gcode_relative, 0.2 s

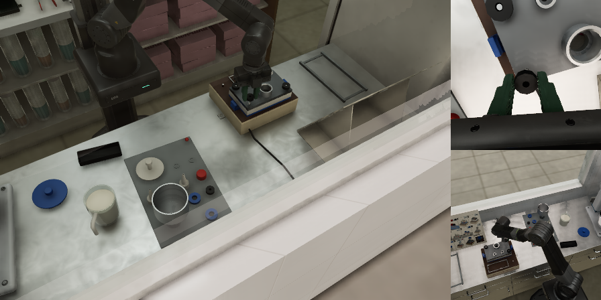R 532 294 151, 1 0 -100, 24 97 0, 28. Base. Camera 1285 -295 1099, -50 34 -80, 52 85 3

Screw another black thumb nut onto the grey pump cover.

G91 G1 X0.4 Y-0.7 Z-4.5 A0.0 B0.0 C0.0 S0.0
